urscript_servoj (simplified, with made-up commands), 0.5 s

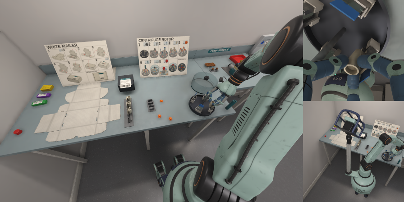R joints 50 23 99 18 70 84, 294 -295 964, -6 34 -94, -81 -57 -15, 17, tips 0 -17 146, 13 7 145, -16 9 145. Torso joints 238. Base. Head -17 53. Camera 45 188 1477, 57 -18 -80, -29 -96 0
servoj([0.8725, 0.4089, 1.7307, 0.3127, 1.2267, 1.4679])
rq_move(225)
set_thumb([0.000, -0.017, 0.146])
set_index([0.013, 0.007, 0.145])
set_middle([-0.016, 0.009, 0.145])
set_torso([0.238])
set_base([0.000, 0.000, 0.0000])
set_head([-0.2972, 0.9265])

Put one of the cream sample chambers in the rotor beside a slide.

servoj([0.8697, 0.4255, 1.7411, 0.3169, 1.1997, 1.4616])
rq_move(251)
set_thumb([-0.001, -0.005, 0.140])
set_index([0.004, 0.002, 0.140])
set_middle([-0.001, -0.003, 0.135])
